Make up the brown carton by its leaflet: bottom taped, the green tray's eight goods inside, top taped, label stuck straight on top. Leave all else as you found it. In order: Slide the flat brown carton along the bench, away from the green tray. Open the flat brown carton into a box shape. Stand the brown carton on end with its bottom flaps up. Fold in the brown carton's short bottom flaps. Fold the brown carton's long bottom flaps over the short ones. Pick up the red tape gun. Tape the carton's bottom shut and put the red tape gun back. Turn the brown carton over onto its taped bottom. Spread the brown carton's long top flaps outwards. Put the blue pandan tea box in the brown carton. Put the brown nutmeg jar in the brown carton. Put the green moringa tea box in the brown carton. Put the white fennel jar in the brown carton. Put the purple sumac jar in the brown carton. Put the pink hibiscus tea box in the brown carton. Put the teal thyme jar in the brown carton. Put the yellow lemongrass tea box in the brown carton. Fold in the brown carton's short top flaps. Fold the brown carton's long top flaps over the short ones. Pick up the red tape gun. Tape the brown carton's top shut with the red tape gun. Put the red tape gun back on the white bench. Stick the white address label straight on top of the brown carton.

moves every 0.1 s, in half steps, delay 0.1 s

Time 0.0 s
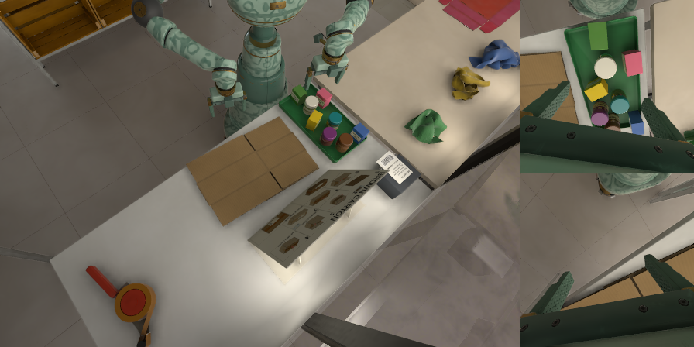C567 R479735415500600500596500527110e420658451 L565710430500600500597500526110e597671493

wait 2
L504500498498498498500
L508500492494496498500
L513500487492494496500e514494499
L519500481488492493500e520492497
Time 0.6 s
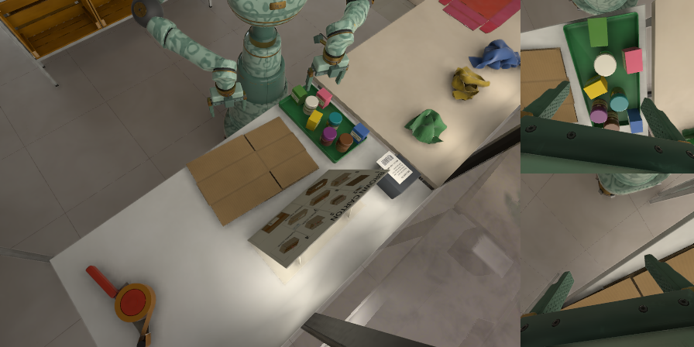C567 R479735415500600500596500527110e420658451 L566710429501600498596500528110e597671493

L523498475484490491500e522492499
L528496468479488491500e526490502
L534494462475488490500e530486502
L539490454469490488500e534484502
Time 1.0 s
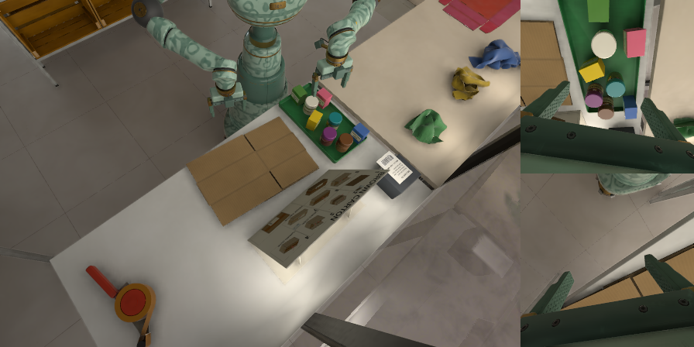C567 R479735415500600500596500527110e420658451 L572710422508599485593498536110e602669492

L543486446463492486500e538482502
L547478443459496486500e540482504
L548468437455500485500e544478507
L546458433451506485500e546474507
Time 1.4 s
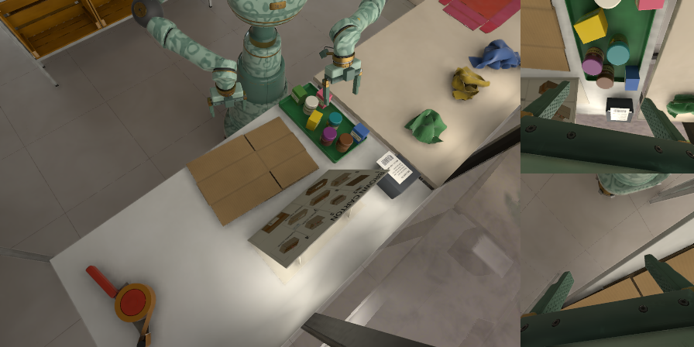C567 R479735415500600500596500527110e420658451 L583706408521587455591499541110e612664493

L542448432447514485500e549470511
L534438436445522483500e551468513
L521428443445530479500e549466515
L507422454445538477500e549464515
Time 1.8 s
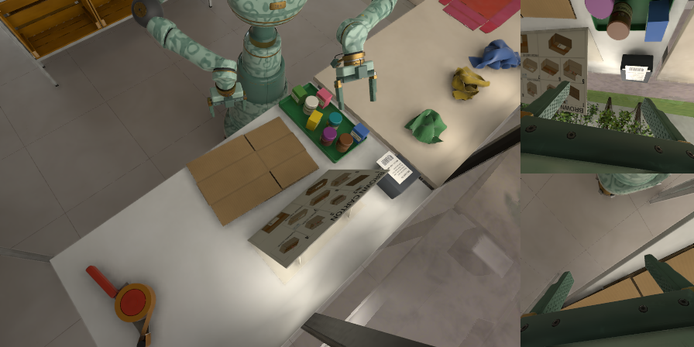C567 R479735415500600500596500527110e420658451 L590693394521559422596501526110e622657495

L486416465447548475500e549460517
L461412478452558471500e543460515
L436408492454566467500e539458512
L417414511458572461500
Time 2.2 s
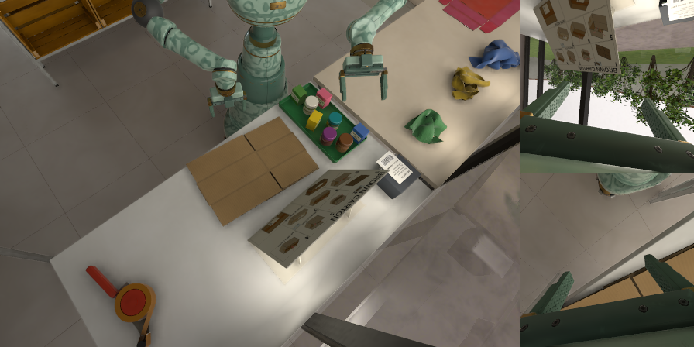C567 R479735415500600500596500527110e420658451 L583674389492524403598483488110e632649498

L408428533463576456500
L407448555467578452500
L413476575471578448500e529460512
L428504592477576443500
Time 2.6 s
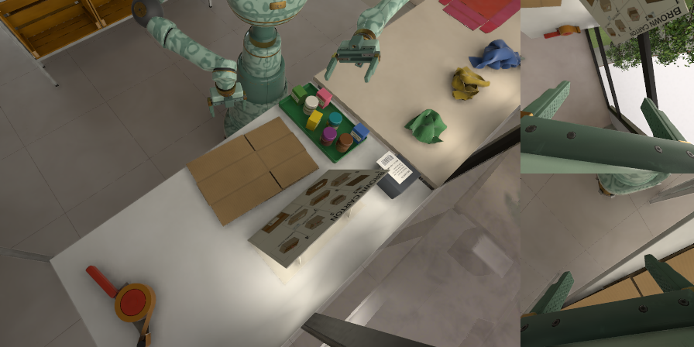C567 R479735415500600500596500527110e420658451 L566663397450512414571449452110e637642500

L448530599484572439500
L472548603490568437500e521466515
L498562604496564436500e519466515
L524574600500558434500e519468517
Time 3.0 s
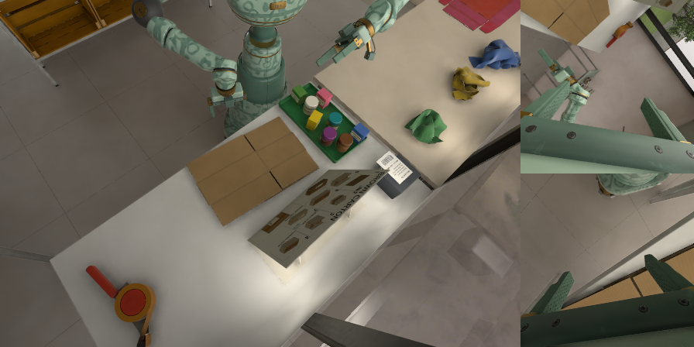C567 R479735415500600500596500527110e420658451 L558673422423540451501423436110e643632504

L547576593504552434500e517470517
L567572584506544436500e515468517
L582564575508538438500e513470517
L592554566510532440500e511474517
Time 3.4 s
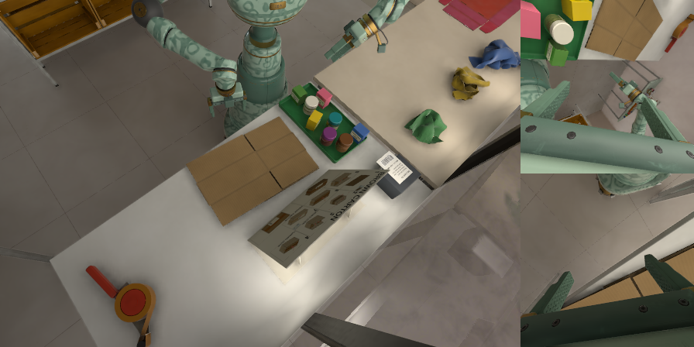C567 R479735415500600500596500527110e420658451 L571689440438575478446439443110e647625508

L597542556511526443500e509478515
L595530548511520447500e507480512
L592522541511514453500e507482512
L584514535510510459500e507482512
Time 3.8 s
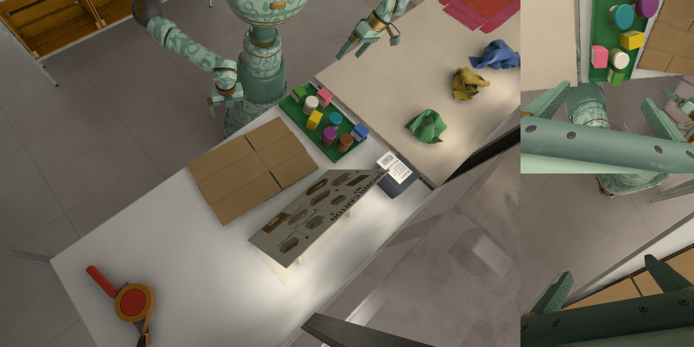C567 R479735415500600500596500527110e420658451 L590696450466594491421466449110e648621511

L574506528508508464500e505486512
L565500524506506468500e503490510
L553498521506504474500
L539496516505502480500
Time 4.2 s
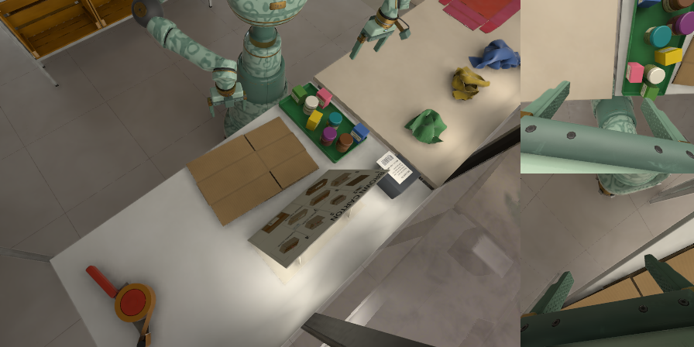C567 R479735415500600500596500527110e420658451 L606697457491600497413491452110e650618514

L527496510505500486500
L516498507502500492500
L506500502
L502500500500500498500
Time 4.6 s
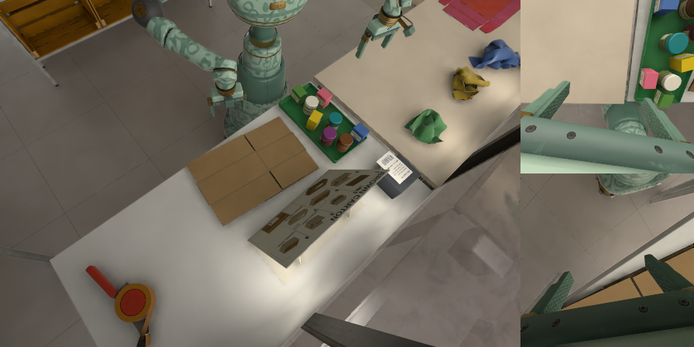C567 R479735415500600500596500527110e420658451 L611697459499600500412499453110e650617515

hold
hold
hold
R504498498498500500500
R513498491494500498500
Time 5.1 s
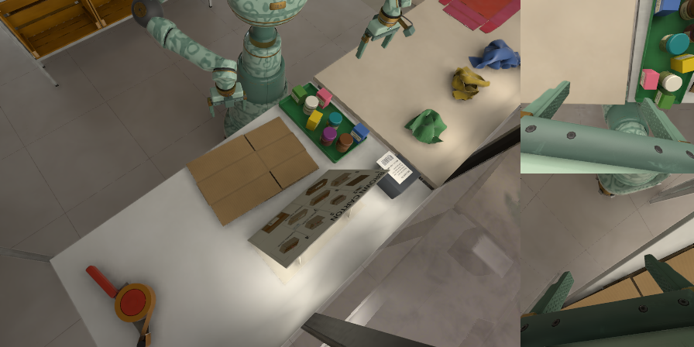C567 R479735415500600500596500527110e420658451 L611697458500600500412500453110e650617515

R521498481488498493500
R532498472484496491500e508500494
R542496464479494489500e513500489
R553490455473494486500e517502491
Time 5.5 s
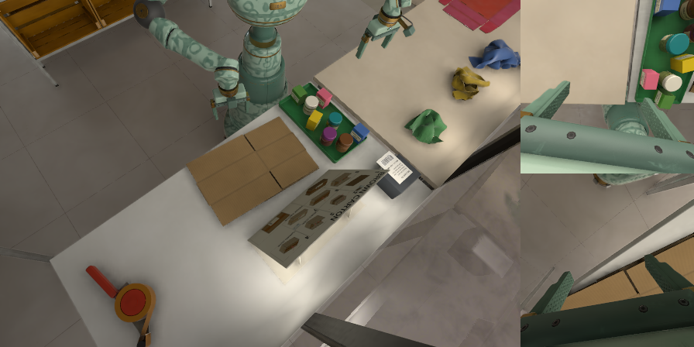C567 R485734410506599491596497529110e422659450 L611697458500600500412500453110e650617515

R565484450469492482500e521504491
R577476444465486480500e523504489
R589468443461482476500e525504487
R605454446458478471500e529504486
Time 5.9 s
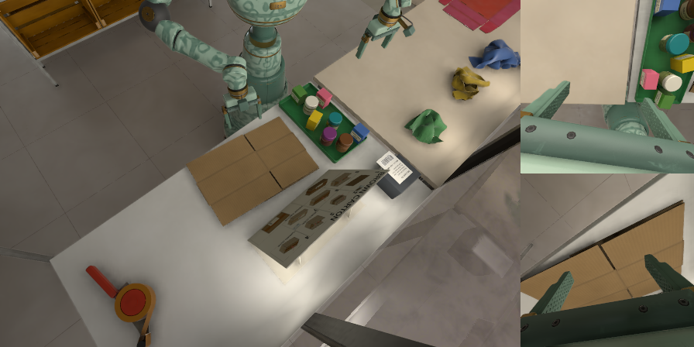C567 R498731400518594472593493536110e426660448 L611697458500600500412500453110e650617515

R617440453454472469500e531502486
R628426461450466469500e533502484
R638412478446458467500e537500482
R642400498446450467500e537498482
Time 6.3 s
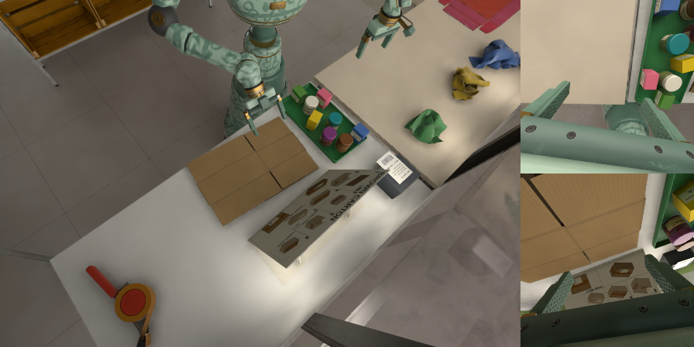C567 R527717389549570448579490561110e435660443 L611697458500600500412500453110e650617515

R643386520444444467500e539494480
R642378544442438469500e539488476
R632374570442430473500e542482472
R619382593439424476500e540478470
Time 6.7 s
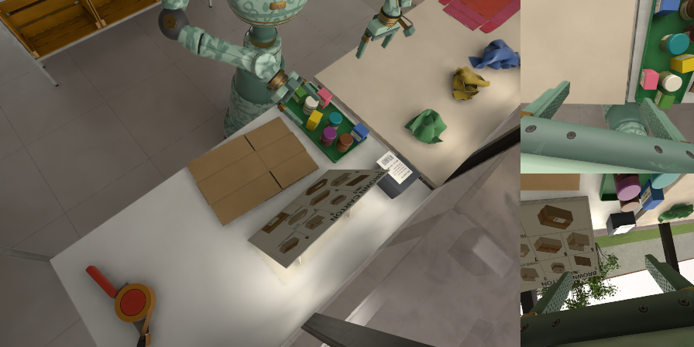C567 R554695393580537452550504587110e442658439 L611697458500600500412500453110e650617515

R599400614439422482500
R576426633440418492500
R552454639440416500500e542466470
R526488636441418509500e541470476
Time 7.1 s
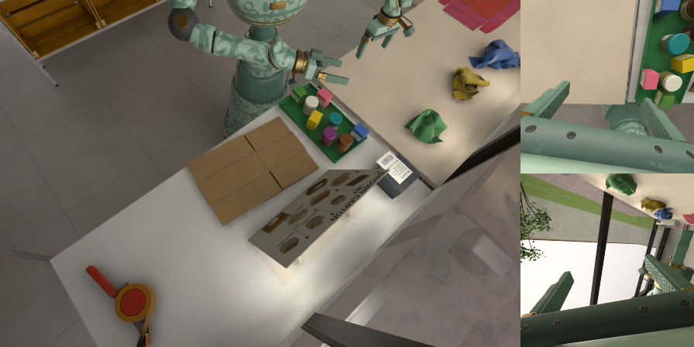C567 R577672421599513503492547588110e454650431 L611697458500600500412500453110e650617515

R503518622443422519500e539466476
R482538601442426525500e539462476
R466556574444432531500e539460478
R451564545444438537500e537458480
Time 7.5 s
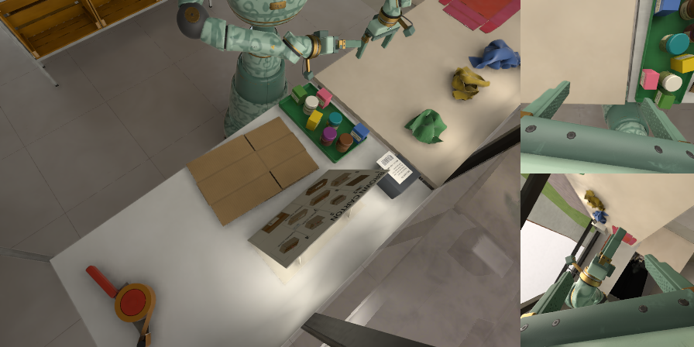C567 R577678445581537545444572541110e462643426 L611697458500600500412500453110e650617515

R443566517446446539500e535458482
R438562490448454541500e533460484
R438554470447464543500e531462486
R441540454449472541500e531464490
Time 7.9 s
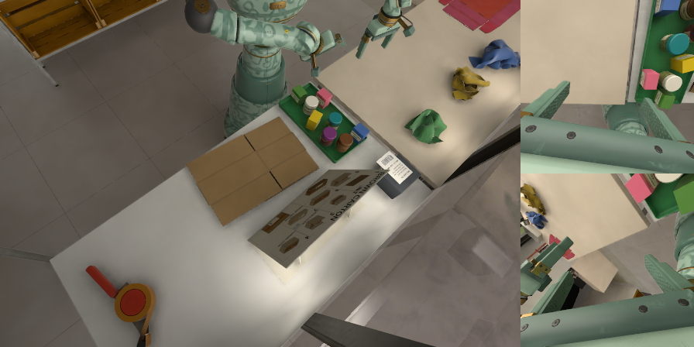C567 R565692447546575547419557487110e469635423 L611697458500600500412500453110e650617515

R447528445454476537500e529464492
R451518441458482534500e526466494
R457508443462488530500e522472495
R465502448466492526500e518476497
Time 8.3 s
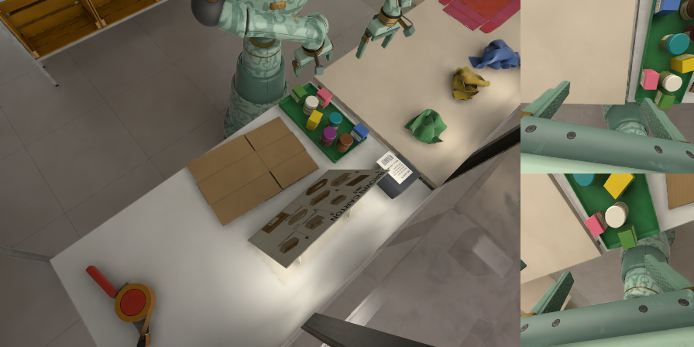C567 R554697436517596523412526460110e473628421 L611697458500600500412500453110e650617515

R471496452471494522500e516480497
R478494461477496517500e514482497
R484494471483498511500e510488499
R489494483490500507500e506494500
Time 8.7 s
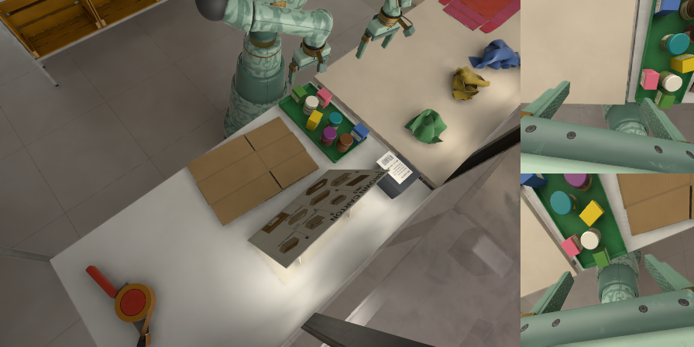C567 R548697427504600505412506453110e476625421 L611697458500600500412500453110e650617515

R494496492494500504500
hold
hold
hold
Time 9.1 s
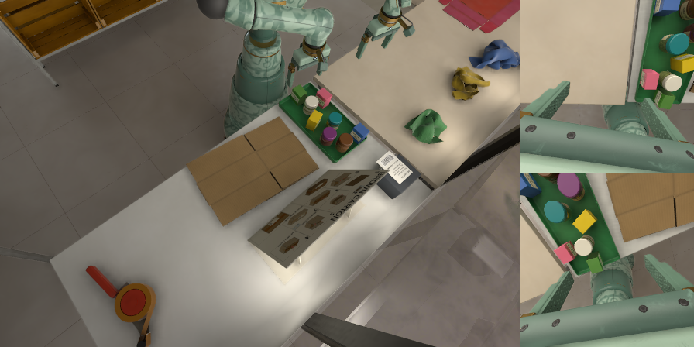C567 R547697424500600500412500453110e476624421 L611697458500600500412500453110e650617515

B501498500
B503493501
B507486502
B511478502
B514470502
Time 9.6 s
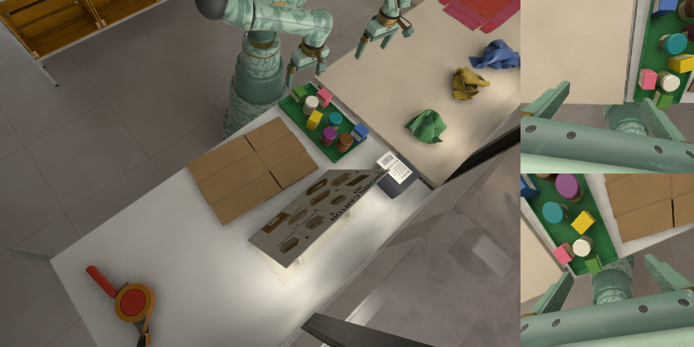C567 R544696422500600500412500453110e472624416 L608697456500600500412500452110e645617511

B517464503
B520458504
B523453505
B525449505
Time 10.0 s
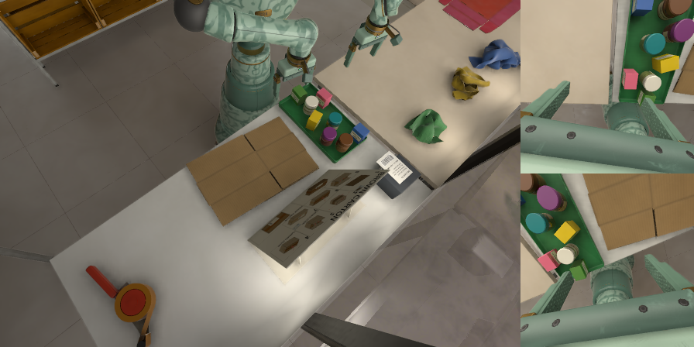C567 R531696410500600500412500452110e458624403 L595697445500600500413500451110e630617499

B527445506
B528443506
B529441506
B529440505
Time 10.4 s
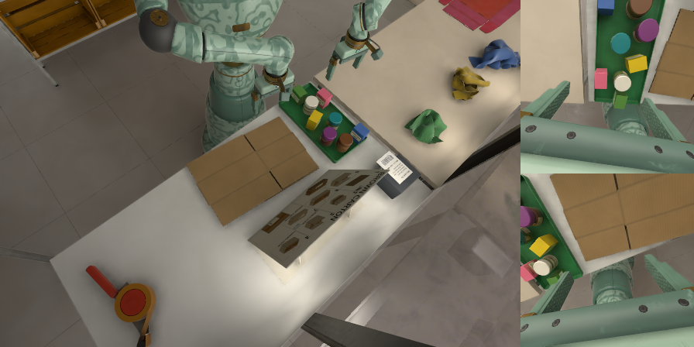C567 R512697392500600500413500450110e439624383 L575697428500600500413500450110e610617483

B529440506
B528442506
B527444505
B526447505
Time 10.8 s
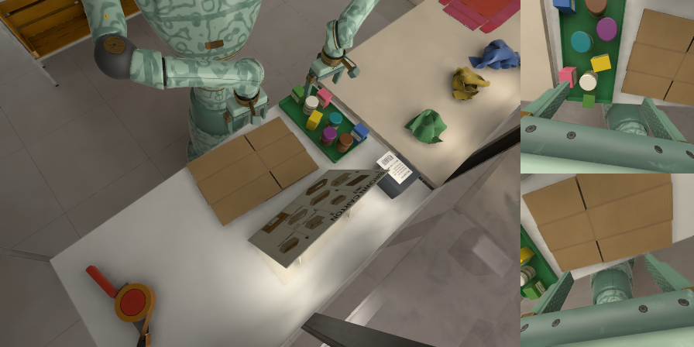C567 R495697375500600500414500449110e425624368 L557697412500600500414500449110e594617470

B524452505
B521457504
B518463503
B515469503
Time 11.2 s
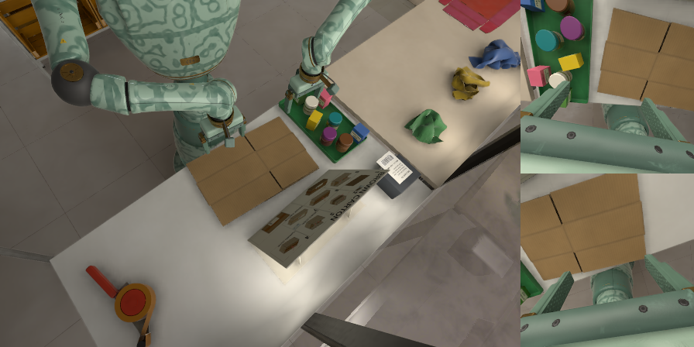C567 R478697357500600500415500448110e406624348 L539697395500600500415500447110e573617452

B512476503
B508483502
B504491501
hold
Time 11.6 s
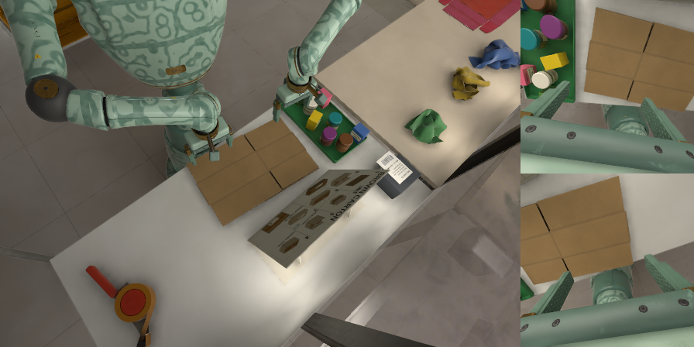C567 R471697350500600500415500447110e400624341 L532697388500600500415500447110e567617447

hold
hold
R500500500
hold
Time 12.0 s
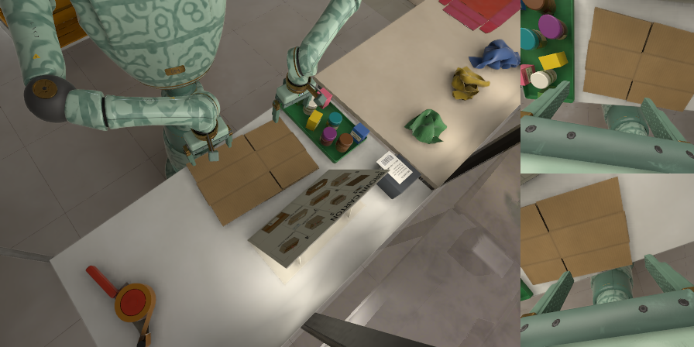C567 R471696350500600500415500447110e400624341 L533697389500600500415500447110e567617447

hold
hold
hold
R500506500 L500506500e500510502
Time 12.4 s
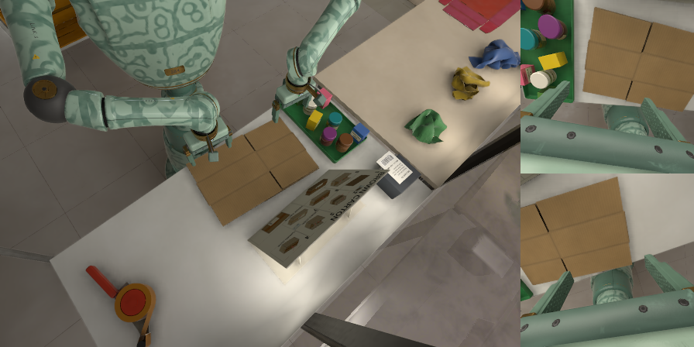C567 R471697350500600500415500447110e401624341 L532697388500600500415500447110e567617447

R498516500e502512496 L500516500e500528504
R498530500e502522494 L500530502e500542504
R500540500e502534494 L500540502e500550504
R500550502e504542494 L500550500e500556502
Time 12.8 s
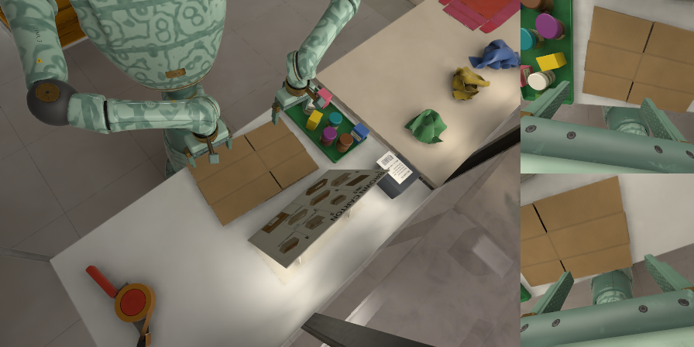C567 R471701350500600500415500447110e401627341 L532701388500600500415500447110e567622448

R500550502e504544494 L498552500e500558500
R500544500e502542492 L498544500e500552500
R500542500e502540492 L500542500e502548500
R500542500e502540492 L500542502e502548500
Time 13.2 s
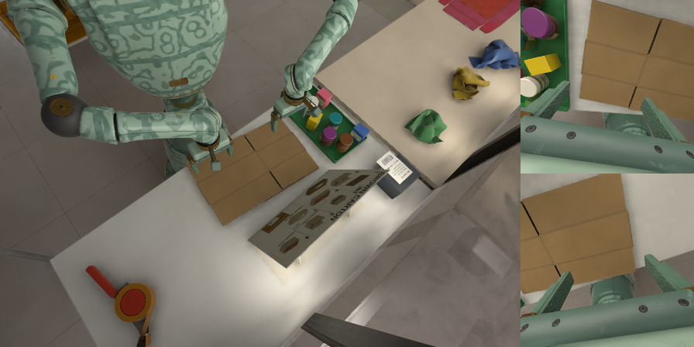C567 R471713350500600500415500447110e402638339 L532713388500600500415500447110e567637448

R500542500e502542492 L498540502e502548500
R500540502e503540490 L500540500e502548500
R498540502e501540490 L500540500e502546500
R500538500e501540490 L500538502e502544498
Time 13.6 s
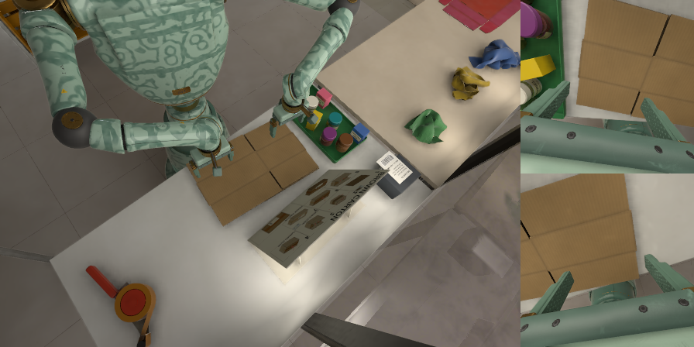C567 R471722350500600500415500447110e402647337 L532722388500600500415500447110e568647448

R500538500e503540490 L500538502e502544498
R500540500e503540490 L500542500e502548498
R498540500e503538488 L500540500e502546498
R498538500e503538488 L500536500e502546500
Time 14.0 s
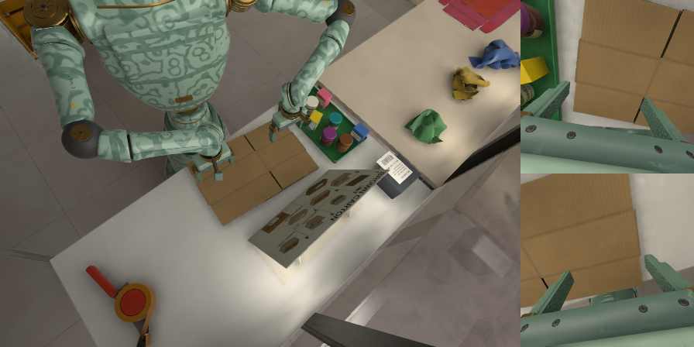C567 R471731350500600500415500447110e403656334 L532731388500600500415500447110e568657448

R500530500e503534486 L498530500e502542500
R500518502e503524488 L498520502e502534502
Le502518506
hold
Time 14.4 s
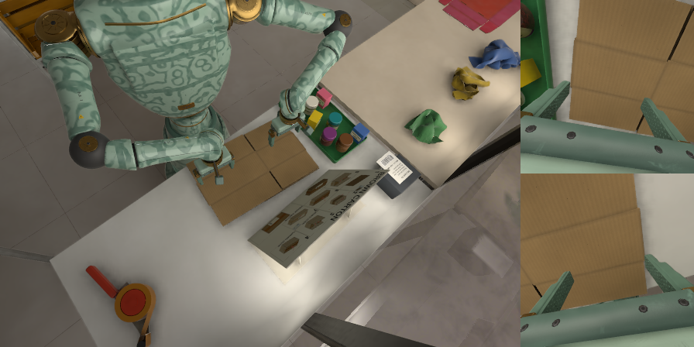C567 R471737350500600500415500447110e403661332 L532737388500600500415500447110e569664449

hold
L500502500
hold
R500500500500500500475 L500498500500500500475
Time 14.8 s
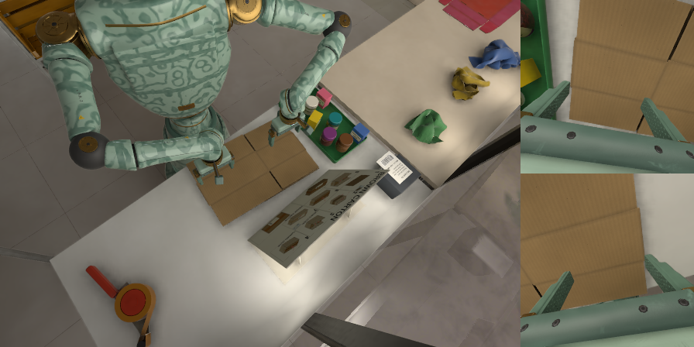C567 R471736350500600500415500447110e403661332 L532737388500600500415500447110e569664449

R500490502 L500490502
R500478502500500500460 L500480504500500500460
R500464502500500500460 L498468506500500500460
R500452504500498500460 L498458506500498500460
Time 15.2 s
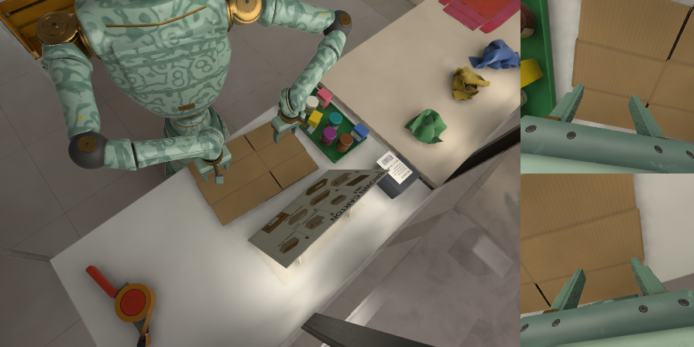C567 R471733350500600500415500447052e403658332 L532734389500600500415500447049e569662450

R500458504500498500460 L500462506500498500460
R500472502500500500473 L498474506502500500476
R500488502 L498488502
R500496500 L500496500500500500500
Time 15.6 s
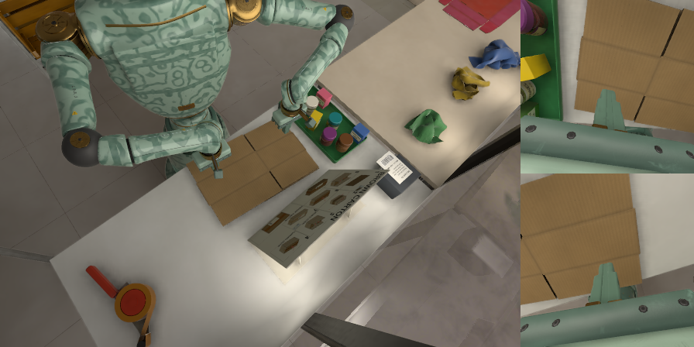C567 R471726351500600500416500446000e403655331 L532727390500600500416500446000e569660451

hold
hold
R500516502 L500516500
R500536500 L500538500
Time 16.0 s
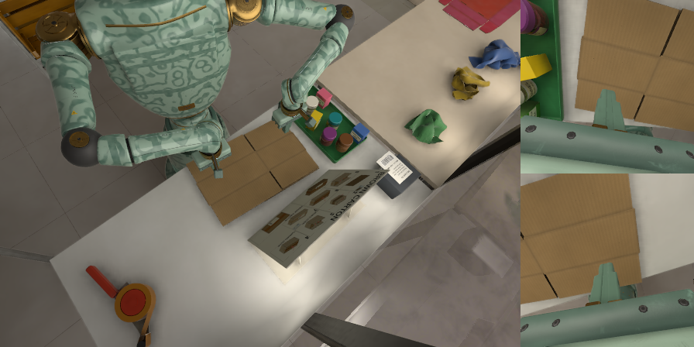C567 R471725351500600500416500446000e403654331 L532726390500600500416500446000e570660451

R502566498500498500500 L500566502500498500500
R502586498 L500586502
R502584500500498500500 L500584502
R500570500 L500568502
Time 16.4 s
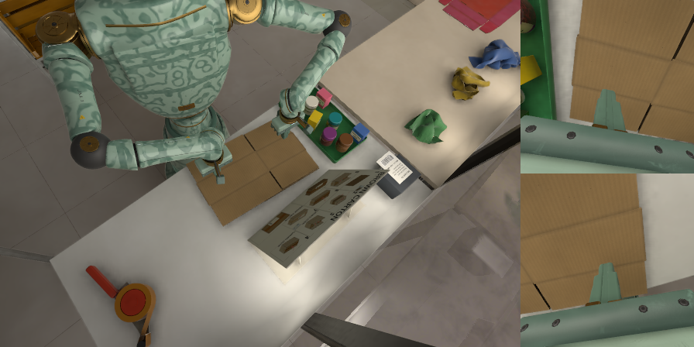C567 R471739350500600500416500446000e404662333 L532740390500600500416500445000e568665450

R498548500 L500546502
R498530500 L498528500
R500514500 L498514500
hold
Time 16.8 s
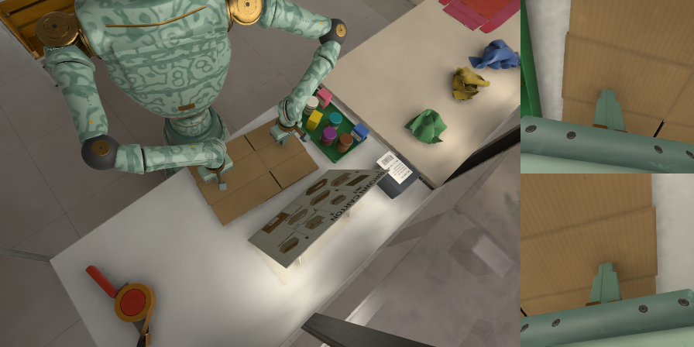C567 R472750350500600500416500445000e405670335 L532751390500600500416500445000e567671448

hold
hold
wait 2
R492500498 L494500496
R479504489500502500500 L481502485
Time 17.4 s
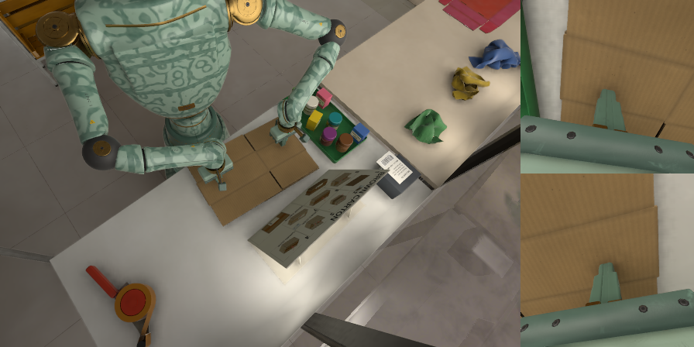C567 R472751350500600500416500445000e405670336 L532752390500600500416500445000e567671448

R461506480500504500500 L466504470500504500500
R444506471500506500500 L450504457500506500500
R432506464500506500500 L441506450500506500500
R428506464500506500500 L437504448500506500500
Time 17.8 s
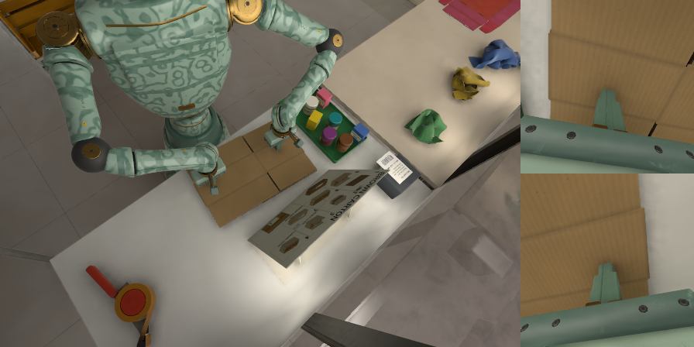C567 R464751346500600500415500447000e397669333 L526753384500600500415500447000e564676441

R428506464500508502500 L435504448500508500500
R428506462500508502500 L435504448500508500500
R428506464500508500500 L435504448500506502500
R428506464500508500500 L437504446498506502500
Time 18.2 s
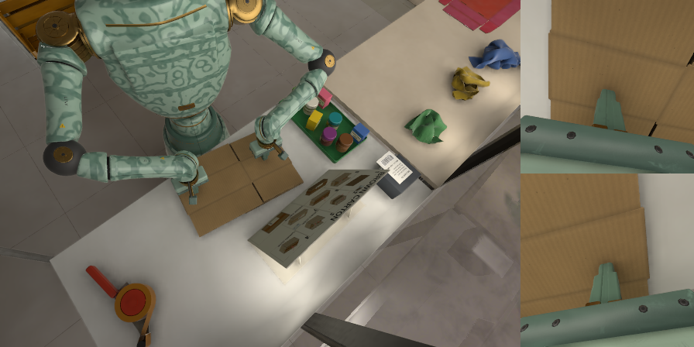C567 R447751337500600500412500452000e379667330 L511753372501600501412501452000e556685423

R428506462500506502500 L435504448498508500500
R428506462500506502500 L435506448500508500500
R428506462500508500500 L435506446500506502500
R428506464500508500500 L437506446500506502500
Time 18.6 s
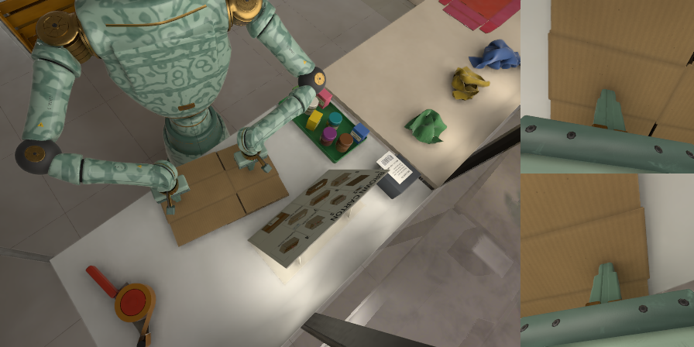C567 R432751329500600500410500457000e364665331 L498753360501600501410501457000e547689409

R436506468500506502500 L445506453498506502500
R449506475500504502500 L456504465498506500500
R467506482 L471504478
R483506491500502502500
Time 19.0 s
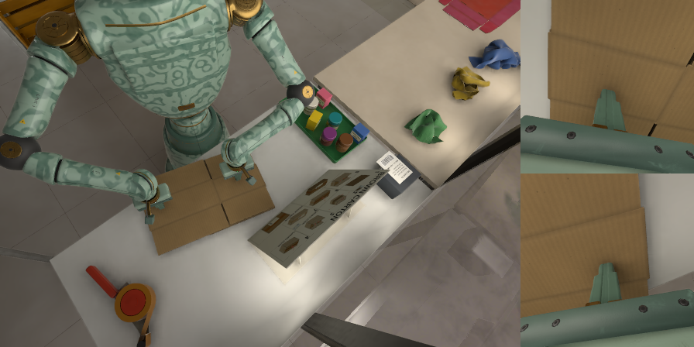C567 R421751324501600500408501460000e357663332 L488753352501600500408501461000e540689401

hold
hold
R498490500 L500490500e506490496
R496468498 L500474500500500502514e517472489
